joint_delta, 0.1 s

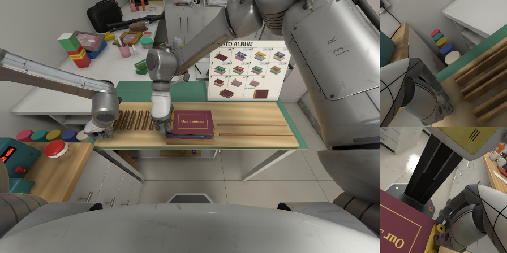R joints 113 20 -119 88 -19 67 53, 420 88 113, 0 -1 -100, -100 7 0, 11, tips 16 36 134, 26 65 136, 6 61 136, -11 44 71. L joints 97 71 -122 122 -108 84 -18, 431 386 24, 0 0 -100, 0 -100 0, 0, tips 17 -41 133, 18 -62 134, 7 -47 79, -11 -44 69. Torso joints 618. Base. Head 0 55. Camera 126 2 538, 57 0 -82, 0 -100 0

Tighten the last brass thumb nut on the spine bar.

R502578476609575302659489t502514496i499491498m500497498r500500498 L496497499497499498500503t500504501i499496501m500500500r500500500 T498 B500500500 E500500
